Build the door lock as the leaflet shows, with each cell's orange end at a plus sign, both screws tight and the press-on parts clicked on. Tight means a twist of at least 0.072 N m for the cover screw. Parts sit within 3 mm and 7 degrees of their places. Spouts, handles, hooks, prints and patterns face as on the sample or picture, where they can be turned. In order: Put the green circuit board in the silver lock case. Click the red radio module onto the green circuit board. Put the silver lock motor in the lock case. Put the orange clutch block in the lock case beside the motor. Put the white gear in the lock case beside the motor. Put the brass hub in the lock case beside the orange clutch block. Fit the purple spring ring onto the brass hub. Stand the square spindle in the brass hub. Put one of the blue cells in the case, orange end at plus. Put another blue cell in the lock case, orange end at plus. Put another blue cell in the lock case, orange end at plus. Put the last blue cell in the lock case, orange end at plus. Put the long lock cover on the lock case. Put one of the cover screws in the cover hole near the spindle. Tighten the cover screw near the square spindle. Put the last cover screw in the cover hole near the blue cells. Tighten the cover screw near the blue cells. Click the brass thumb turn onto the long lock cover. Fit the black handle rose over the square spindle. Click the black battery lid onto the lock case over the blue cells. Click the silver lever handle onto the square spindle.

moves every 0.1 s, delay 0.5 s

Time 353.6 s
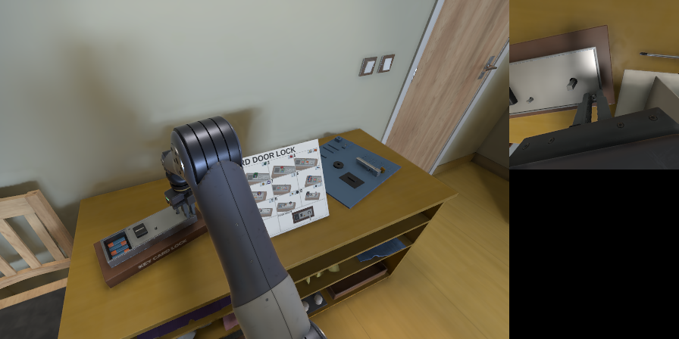C540 R444665386500600500561500579012e479557327

R501500499500550500497
R501500499500551501500
R500500499500551500497
R500500499500551500500
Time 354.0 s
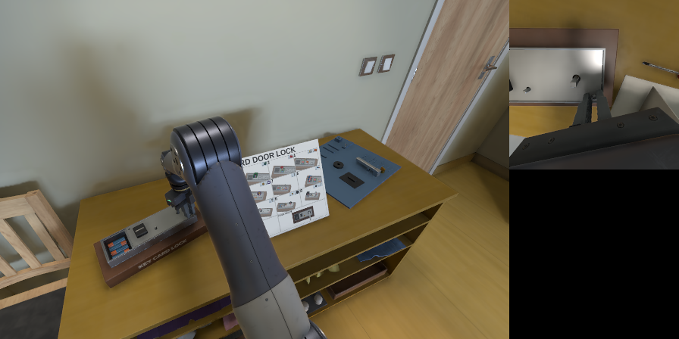C540 R444665386500600500557500582012e479558327

R500500499500550500500
R500500499500550500500
R500500499500551500500
R500500500500550500500
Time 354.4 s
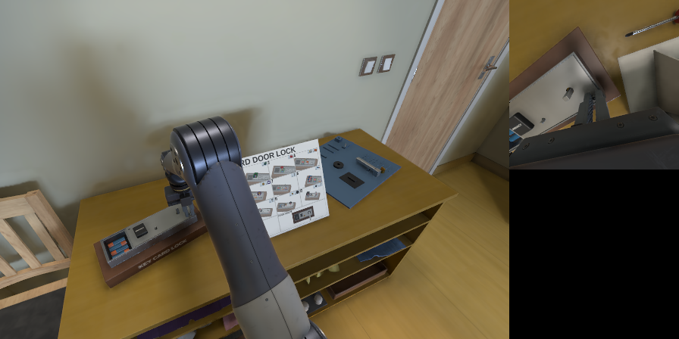C540 R444665387500600500599500516008e479557327

R499500500500550500500
R499500500500551500500
R499500500500551500500
R499500500500551500500
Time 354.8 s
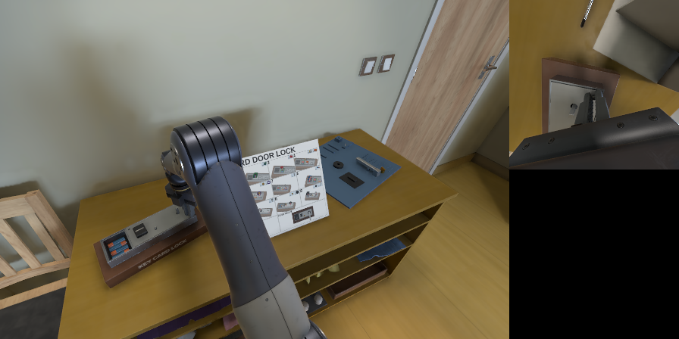C540 R444665387500600500583500444008e480557327

R499500500500551500500
R499500500500547500500
R499500501500530500500
hold
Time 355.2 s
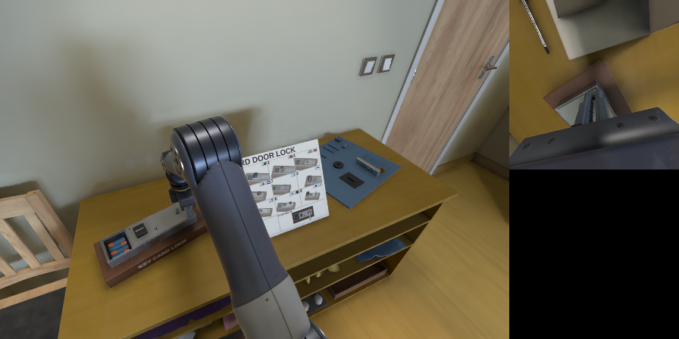C540 R444665387500600500530500405008e479557327

hold
hold
R499500501500479501504
R499500501500457501500
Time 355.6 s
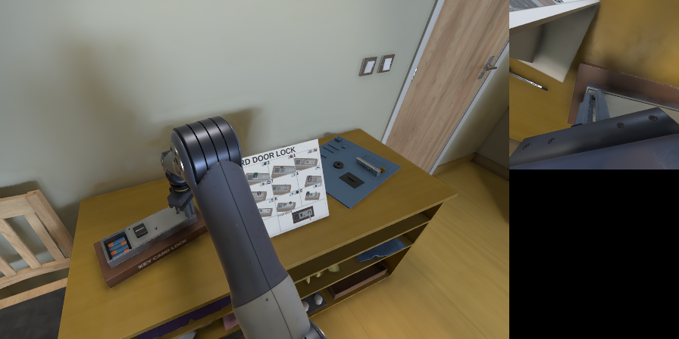C540 R444665386500600500453500412008e479557327

R500500500500449501500
R500500499500450501500
R500500499500449500500
R500500500500449500500
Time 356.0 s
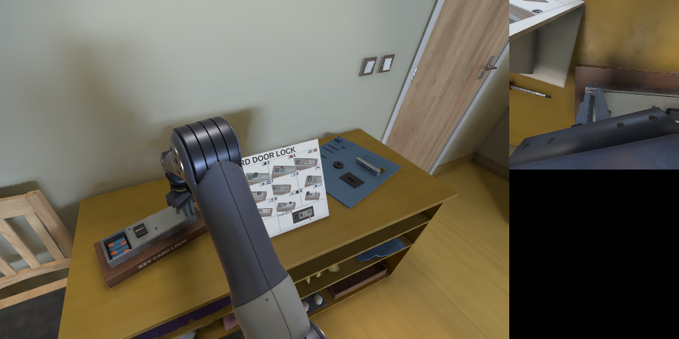C540 R444665386500600500452500412009e479557327

R501500500500449501500
R501500499500449501500
R501500499500450500500
R501500500500450500500
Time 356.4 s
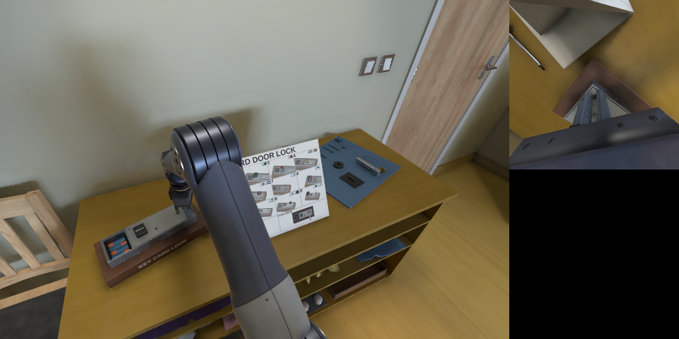C540 R444665387500600500516500401012e480557327

R501500500500449500500
R501500499500450500500
R500500499500450500500
R500500499499450500500
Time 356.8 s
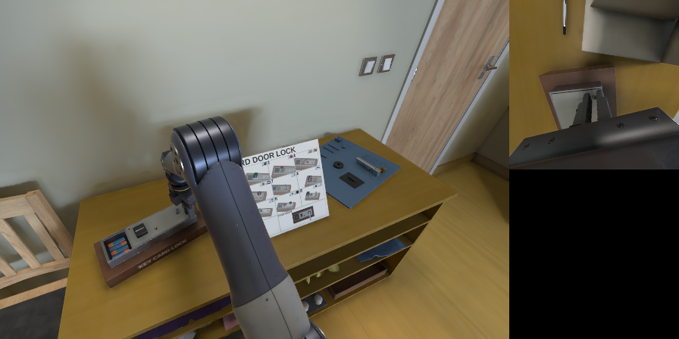C540 R444665386500600500580501440012e480557327

R501500500499449500500
R501500500500452501500
R501500500500471501500
R500500500500490500500
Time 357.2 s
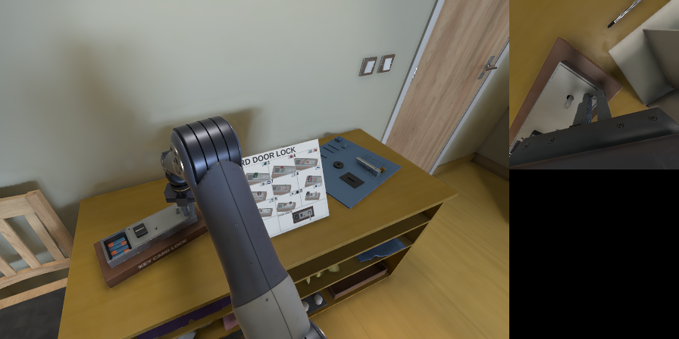C540 R444665387500600500598500521012e480557327

hold
hold
R500500500500522500496
R500500500500543500500
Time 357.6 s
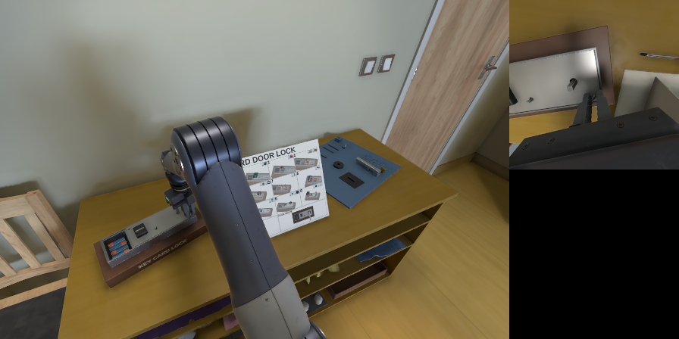C540 R444665387500600500565500576012e480557327

R501500499500550500497
R501500499501551500500
R501500499500551500497
R500500499500550500500
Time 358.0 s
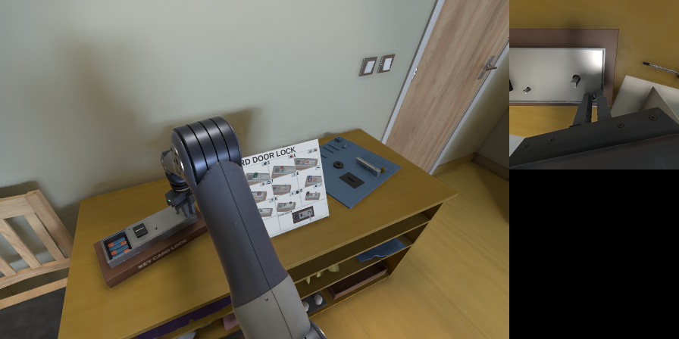C540 R444665387500600500557500582012e479558327

R500500499500550500500
R500500499500551500500
R500500499500551500500
R499500499500551500500
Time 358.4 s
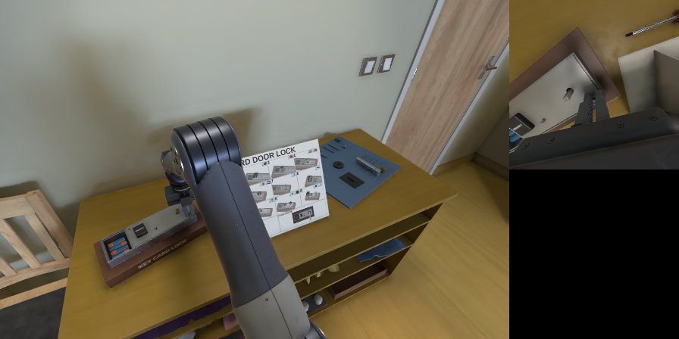C540 R444665387500600500599500516008e480557327

R499500499500550500500
R499500499500550500500
R499500500500551500500
R499500500500551500500
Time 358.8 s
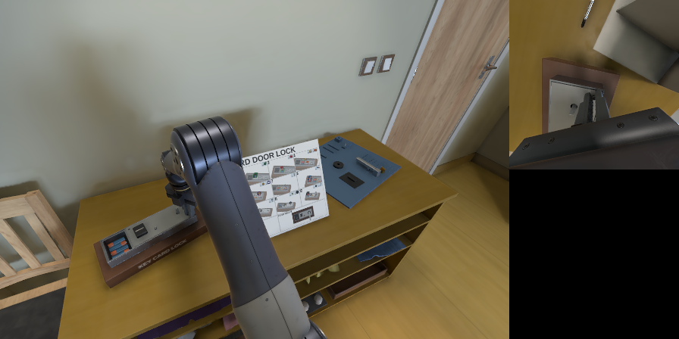C540 R444665387500600500582500443008e480557327

R499500500500551500500
R499500500500548500500
R499500501500530501500
hold
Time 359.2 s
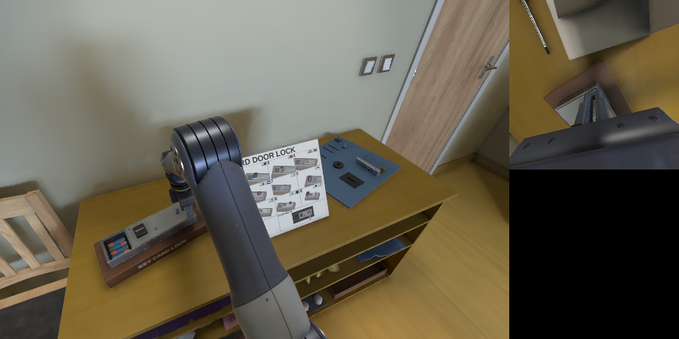C540 R444665386500600500521500402008e479557327

R499500501
hold
R499500501500496500504
R499500501500479500500
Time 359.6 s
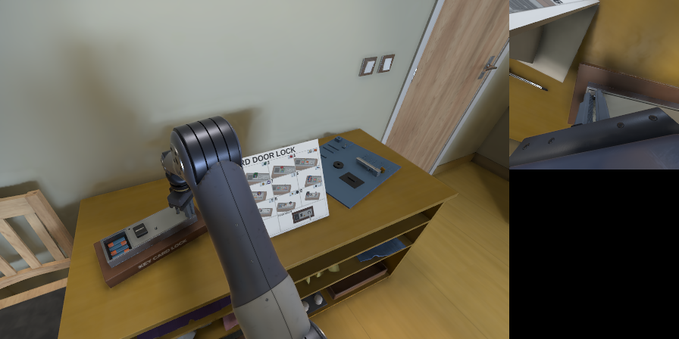C540 R444665386500600500452500412008e480557327

R499500501500459501500
R500500500500451501500
R501500499500449501500
R501500499500449500500
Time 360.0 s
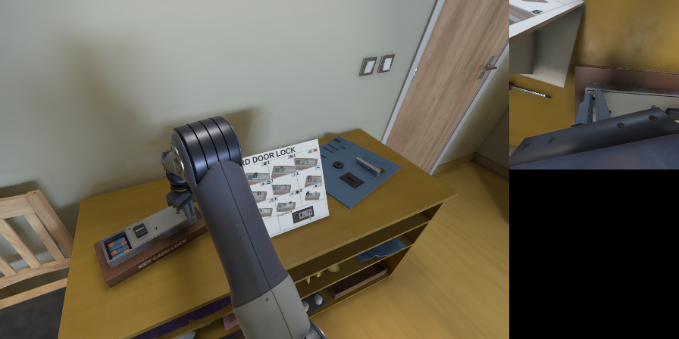C540 R444665386500600500451500413010e480557327

R500500500500449500500
R500500500500449501500
R500500499500450501500
R501500499500450500500
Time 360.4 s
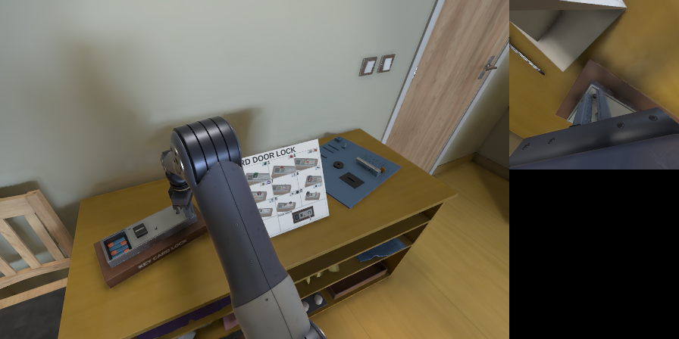C540 R444665387500600500506500400012e480557327

R501500499500449500500
R501500499500450500500
R500500499500450500500
R500500499499450500500
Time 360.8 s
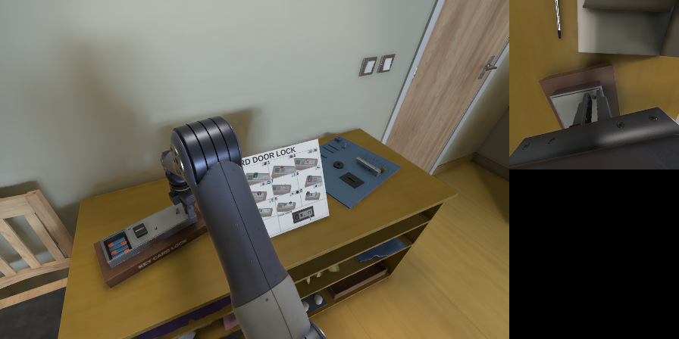C540 R444665387500600500574500433012e480557327

R501500499499449500500
R501500500500449500500
R501500500500453501500
R501500500500471501500
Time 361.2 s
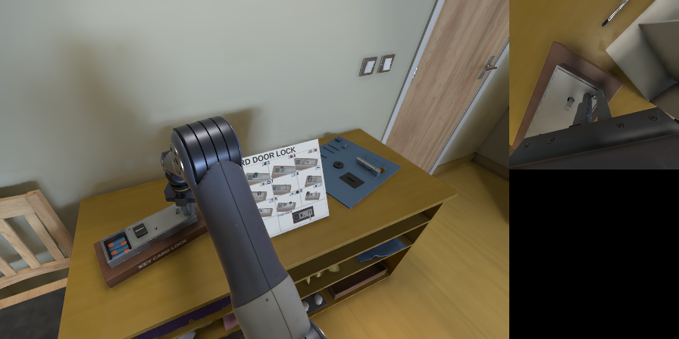C540 R444665387500600501599500512012e480557327

R501500500500489500500
hold
hold
R500500500500522500496
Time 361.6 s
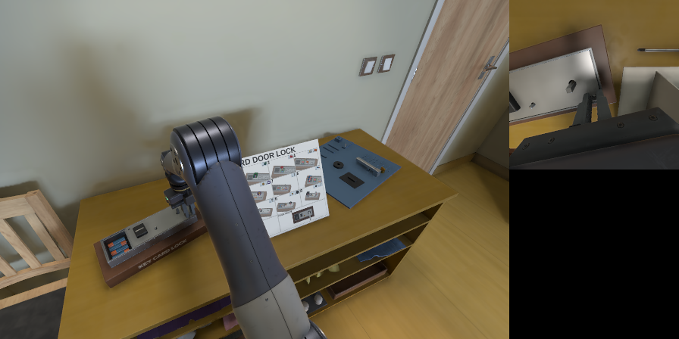C540 R444665387500600500565500576012e480557327

R500500500500543500500
R501500499500550500497
R501500499500551500500
R501500499500551500497
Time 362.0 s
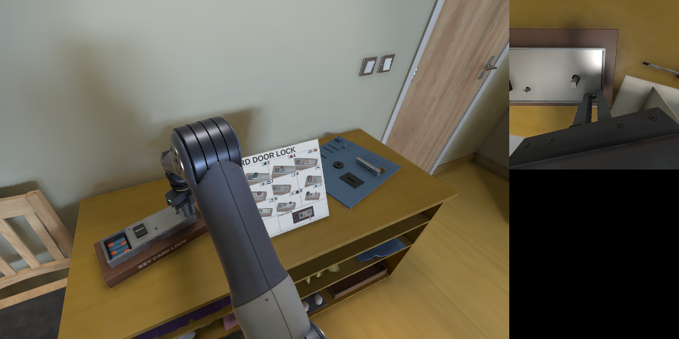C540 R444665387500600500557500582012e480557327

R500500499500551500500
R500500499500551500500
R500500499500550500500
R500500499500550500500
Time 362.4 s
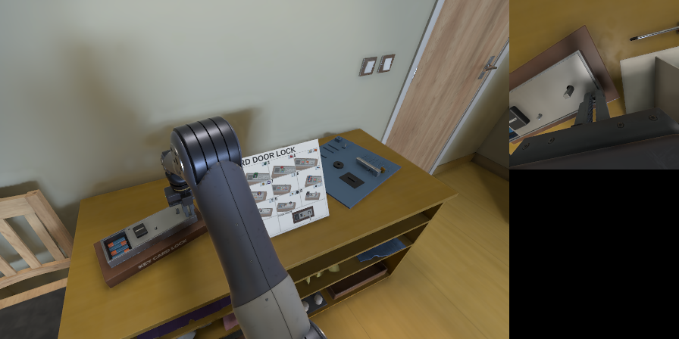C540 R444665387500600500597500526008e480557327

R500500499500550500500
R499500500500550500500
R499500500500551500500
R499500500500551500500
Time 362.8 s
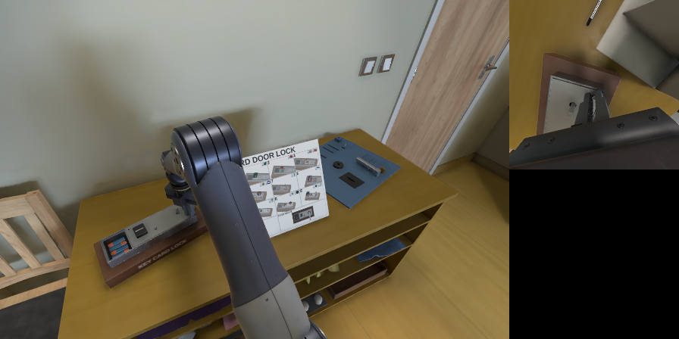C540 R444665387500600500587500451008e480557327

R499500500500550500500
R499500500500550500500
R499500500500547500500
R499500501500530500500
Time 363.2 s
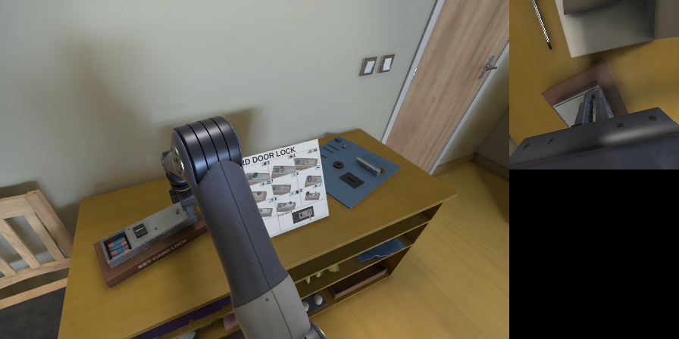C540 R444665387500600500530500404008e480557327

hold
R499500501
hold
R499500501500496501504
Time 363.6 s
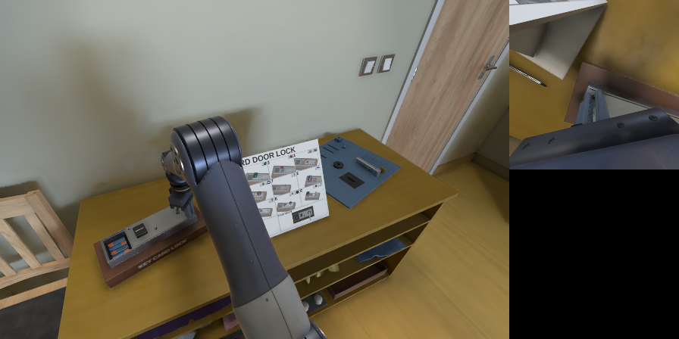C540 R444665386500600500457500410008e480557327

R499500501500479501500
R500500500500460500500
R500500500500451500500
R500500499500448501500
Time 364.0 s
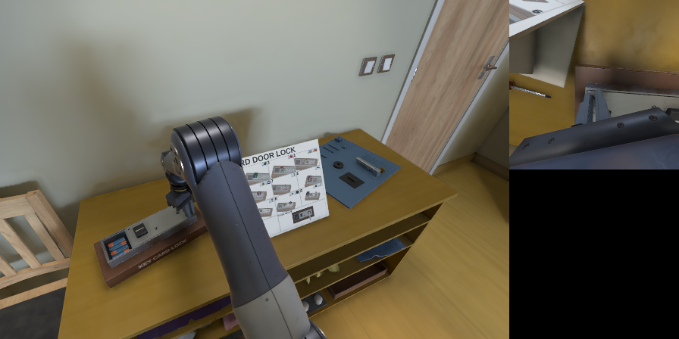C540 R444665386500600500449500414008e479557327

R500500499500449501500
R501500499500450501500
R501500500500449500500
R500500500500450500500
